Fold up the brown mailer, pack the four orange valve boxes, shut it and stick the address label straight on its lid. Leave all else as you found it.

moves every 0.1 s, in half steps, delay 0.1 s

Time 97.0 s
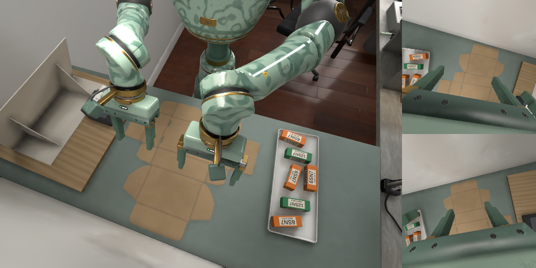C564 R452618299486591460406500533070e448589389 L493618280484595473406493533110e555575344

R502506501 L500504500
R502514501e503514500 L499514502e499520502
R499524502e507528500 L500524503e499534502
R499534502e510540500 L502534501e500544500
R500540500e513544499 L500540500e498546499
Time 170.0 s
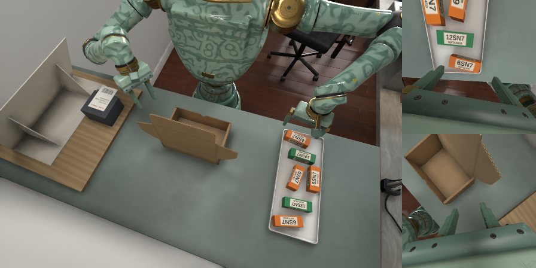C564 R441657354524592470430495429050e388650412 L583683336500600501413499549110e636610383

R456464424490444473500e523494460
R459466429490448476500e515472454
R475476455493468485500
R493490483496488495500
hold
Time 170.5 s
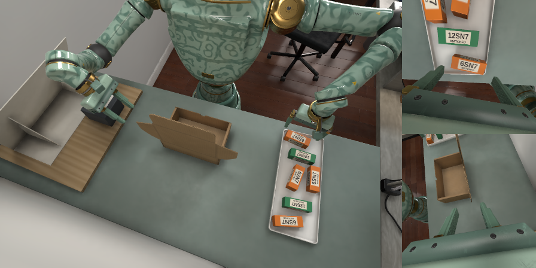C564 R430649337554582482467501406050e392648404 L585686336500600501413500550110e636610384

R502500501
hold
hold
hold
R500500503
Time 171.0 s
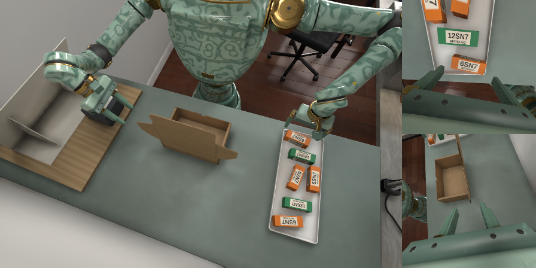C564 R430649337554582481468500405050e393648404 L585686336500600501413500550110e636610384

hold
hold
hold
L499518494
L496536488
L496544488
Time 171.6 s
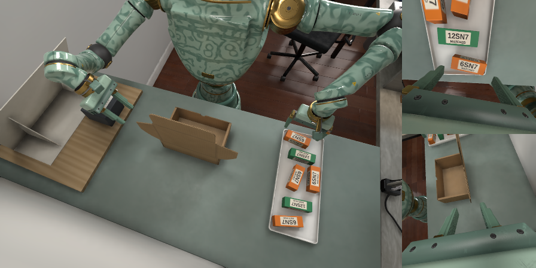C564 R430649337554582481468500405050e393648404 L585687336500600501413500549110e636611383

L499540492
L500538497
L502534501
L500522503
hold
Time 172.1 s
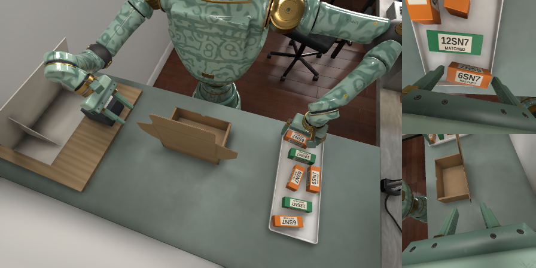C564 R430649337554582481468500405050e393648404 L584698334500600501413499549110e634615379

L500500500
L500498500500502500497
hold
L500500500500500500497
hold
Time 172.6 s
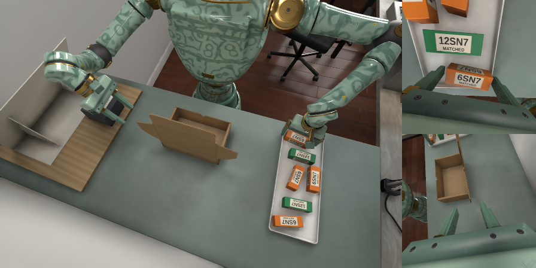C564 R430649337554582481468500405050e393648404 L584699334500600501414499550107e634615379

L502500501500500500497
hold
L500498500500500500497
hold
L499498502500500500497
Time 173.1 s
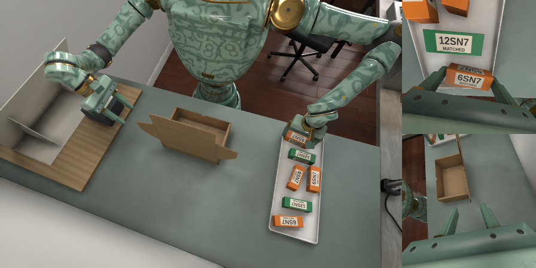C564 R430649337554582481468500405050e393648404 L584699334500600501413499550098e634615379

hold
L502500501498500499497
hold
L500500500500500500497
hold
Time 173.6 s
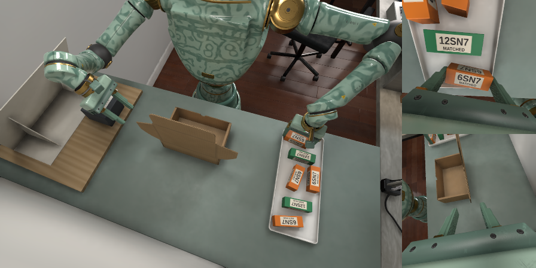C564 R430649337554582481468500405050e393648404 L584699334500600500413500550092e634615379

hold
hold
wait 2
L499450502
L493402503
L472392498499510502500
